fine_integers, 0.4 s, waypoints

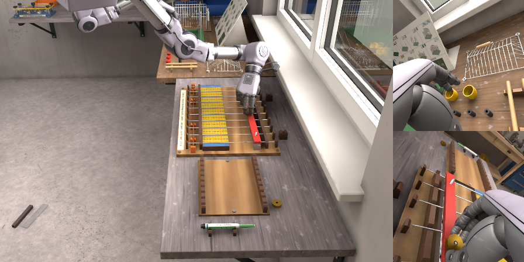R 471 -325 50, -1 -1 -100, -79 -61 1, 20, tips 15 29 124, 22 65 125, 5 62 125, -12 43 56, -28 40 51. L 487 386 191, 0 0 -100, -100 0 0, 96, tips 15 12 123, 26 -105 124, 5 -106 125, -16 -106 122, -40 -102 103. Base. Camera -328 -1295 743, 42 73 -53, 86 -51 -1
47084,-32473,5000,28056,-13882,-127,1977,1487,2868,12416,2204,6466,12525,500,6224,12500,-1177,4275,5562,-2774,4016,5099,48748,38649,19060,-22177,22230,23,9600,1504,1202,12307,2592,-10548,12442,500,-10624,12529,-1612,-10634,12168,-3973,-10205,10317,0,0,0

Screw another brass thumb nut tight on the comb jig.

47005,-32563,4944,28645,-12810,21,652,1486,2761,12415,2203,6563,12525,500,6225,12595,-1166,4279,5555,-2753,4023,5092,48694,38610,19030,-22150,22266,32,9600,1500,1197,12309,2592,-10542,12444,500,-10618,12530,-1612,-10633,12168,-3972,-10201,10319,0,8,1
